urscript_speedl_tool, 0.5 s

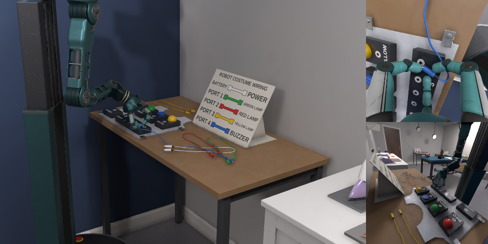R -200 790 2215, 30 95 8, -92 31 -23, 25, tips 0 -20 137, 18 10 136, -18 10 136. Base. Camera 825, 0 33 94, 100 0 0

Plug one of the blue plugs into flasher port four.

speedl(in_tool([0.000, 0.000, 0.000, 0.00, 0.00, 0.00]), a=5)
rq_move(213)
set_thumb([0.000, 0.000, 0.000])
set_index([0.000, 0.000, 0.000])
set_middle([0.000, 0.000, 0.000])
set_base([0.000, 0.000, 0.000])
